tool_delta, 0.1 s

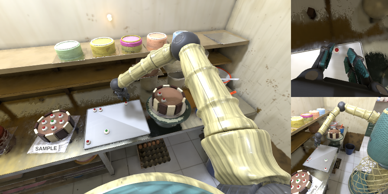R -168 717 752, 8 90 42, 98 0 -20, 41. Base. Camera 1641, 0 69 73, 100 0 0

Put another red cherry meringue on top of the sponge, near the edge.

R494495526502498497500
